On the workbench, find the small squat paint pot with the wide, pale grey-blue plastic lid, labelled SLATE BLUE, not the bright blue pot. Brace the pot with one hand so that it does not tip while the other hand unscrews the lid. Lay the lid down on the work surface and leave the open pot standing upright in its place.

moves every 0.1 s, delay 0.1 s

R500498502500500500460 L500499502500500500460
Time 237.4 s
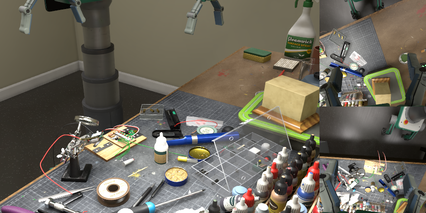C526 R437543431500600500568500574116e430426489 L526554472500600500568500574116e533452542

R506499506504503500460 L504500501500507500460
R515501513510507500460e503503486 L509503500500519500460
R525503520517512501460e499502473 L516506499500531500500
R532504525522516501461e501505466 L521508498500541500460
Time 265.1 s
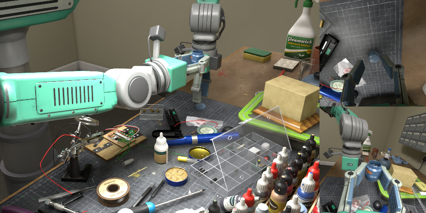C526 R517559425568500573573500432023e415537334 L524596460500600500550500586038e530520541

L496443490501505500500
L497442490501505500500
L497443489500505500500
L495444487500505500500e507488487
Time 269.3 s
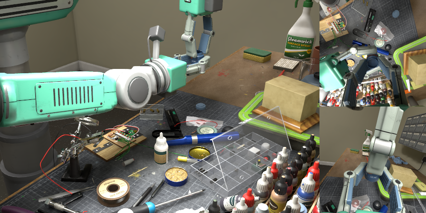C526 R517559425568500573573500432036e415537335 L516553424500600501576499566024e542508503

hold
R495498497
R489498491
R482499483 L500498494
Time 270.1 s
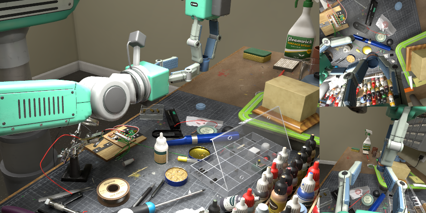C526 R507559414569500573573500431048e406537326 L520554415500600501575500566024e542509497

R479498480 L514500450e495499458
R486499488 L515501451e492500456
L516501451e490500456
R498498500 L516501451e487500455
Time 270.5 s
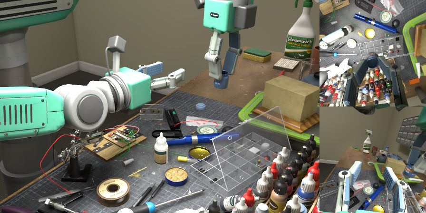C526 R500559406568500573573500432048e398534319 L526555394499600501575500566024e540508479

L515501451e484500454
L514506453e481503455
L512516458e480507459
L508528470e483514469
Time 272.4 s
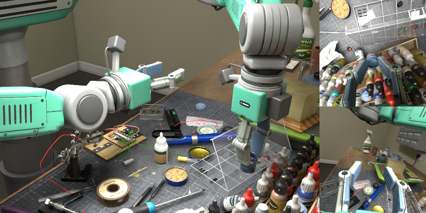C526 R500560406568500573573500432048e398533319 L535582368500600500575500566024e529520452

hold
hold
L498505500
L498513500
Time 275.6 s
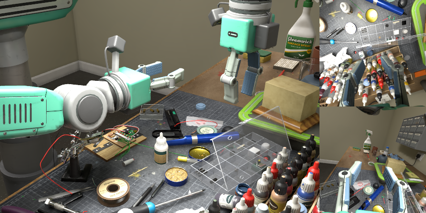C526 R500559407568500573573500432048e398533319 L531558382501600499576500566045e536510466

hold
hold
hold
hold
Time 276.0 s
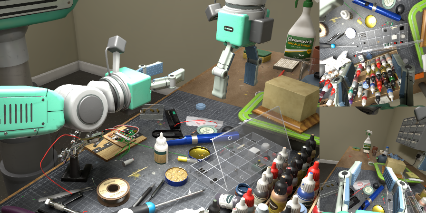C526 R500559407568500573573500432048e398533319 L530558385500600500576500565075e537509470

hold
hold
hold
L498499500
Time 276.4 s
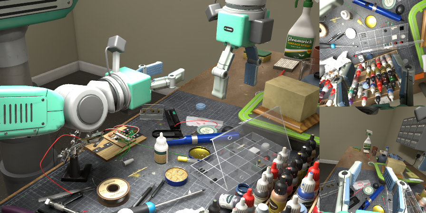C526 R500559407568500573573500432048e398533319 L530558385500600500576500565075e537509470

hold
hold
hold
hold
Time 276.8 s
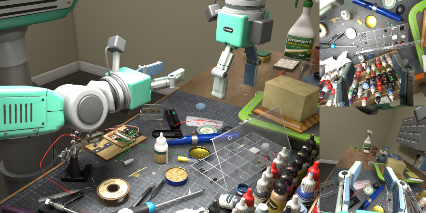C526 R500559407568500573573500432048e398533319 L530558385500600500576500565075e537509470

done
